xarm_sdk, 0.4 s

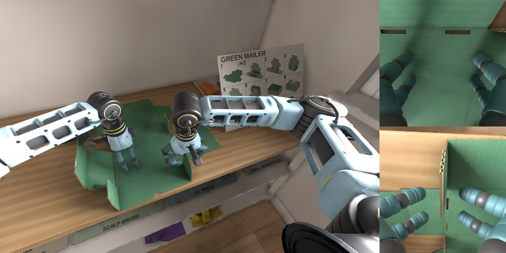R 415 -125 42, 10 1 -99, -5 100 0, 36, tips 19 -26 111, 19 26 110, -19 27 111, -19 -26 111. L 512 55 16, 0 0 -100, 100 4 0, 81, tips 19 48 131, 19 -49 131, -19 -49 131, -19 49 131. Base. Camera 126 -31 492, 66 -26 -70, -36 -93 0
right.set_servo_cartesian([415.2, -125.3, 42.0, 180.0, 5.8, -177.3])
right.set_gripper_position(277)
right.move_thumb(18.5, -26.5, 110.8)
right.move_index(18.6, 26.1, 110.4)
right.move_middle(-18.6, 26.6, 111.1)
right.move_ring(-18.6, -26.3, 110.6)
left.set_servo_cartesian([512.2, 55.2, 16.1, -179.8, 0.1, 92.2])
left.set_gripper_position(613)
left.move_thumb(18.7, 48.1, 131.3)
left.move_index(18.6, -48.6, 131.0)
left.move_middle(-18.6, -48.5, 131.0)
left.move_ring(-18.6, 49.0, 130.8)
base.move(0.0, 0.0, 0.0)

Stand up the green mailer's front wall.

right.set_servo_cartesian([416.2, -125.2, 41.4, 180.0, 5.7, -177.3])
right.set_gripper_position(203)
right.move_thumb(18.5, -20.7, 109.4)
right.move_index(18.6, 20.3, 109.2)
right.move_middle(-18.6, 23.6, 109.1)
right.move_ring(-18.6, -20.4, 109.3)
left.set_servo_cartesian([512.3, 55.7, 6.3, -180.0, 0.1, 92.5])
left.set_gripper_position(637)
left.move_thumb(18.7, 50.2, 131.2)
left.move_index(18.6, -50.3, 131.5)
left.move_middle(-18.6, -46.4, 131.5)
left.move_ring(-18.6, 48.0, 131.2)
base.move(0.0, 0.2, 0.0)
